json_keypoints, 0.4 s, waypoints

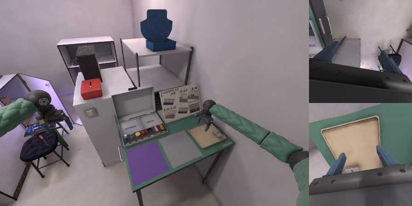R 748 -513 104, 0 1 -100, 97 23 0, 82. L 704 436 308, 0 0 -100, 0 100 0, 110. Base. Head -10 37. Camera 149 -15 853, 78 -14 -61, -17 -98 0
{"right": {"points": [747.6, -513.9, 224.0, 698.4, -524.6, 103.8, 797.4, -501.3, 104.3]}, "left": {"points": [704.6, 436.4, 428.1, 704.4, 501.3, 308.0, 704.4, 371.3, 308.2]}, "base": [0.0, 0.0, 0.000], "head": [-0.174, 0.645]}

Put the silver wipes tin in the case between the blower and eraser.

{"right": {"points": [711.7, -653.6, 215.9, 662.5, -664.8, 95.7, 761.3, -640.6, 96.1]}, "left": {"points": [704.6, 435.3, 428.5, 704.4, 500.2, 308.5, 704.4, 370.2, 308.6]}, "base": [0.0, 0.1, 0.000]}
